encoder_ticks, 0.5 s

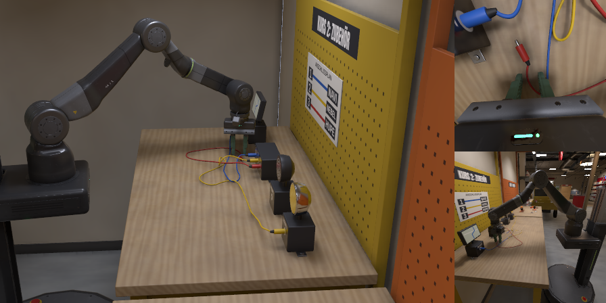R joints -15 62 55 0 63 122, 709 110 15, 0 0 -100, -96 29 0, 30. Torso joints 475. Base. Camera 252 -1690 744, 21 91 -37, 98 -22 1
1873,2756,2676,2047,2762,3439,30,475,0,0,2048

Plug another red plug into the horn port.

1854,2733,2689,1916,2822,3377,30,475,0,0,2048
